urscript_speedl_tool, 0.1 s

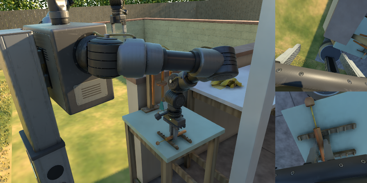R 146 600 792, -1 100 0, -50 0 86, 15. L -130 161 1304, 0 100 0, 64 0 -77, 110. Base. Camera 631, -2 40 92, 100 5 0

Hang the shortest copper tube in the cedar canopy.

speedl(in_tool([0.007, 0.045, -0.099, -0.21, 0.48, 0.24]), a=5) # right
rq_move(255) # right
speedl(in_tool([0.000, 0.000, 0.000, 0.00, 0.00, 0.00]), a=5) # left
rq_move(0) # left
set_base([0.000, 0.000, 0.00])
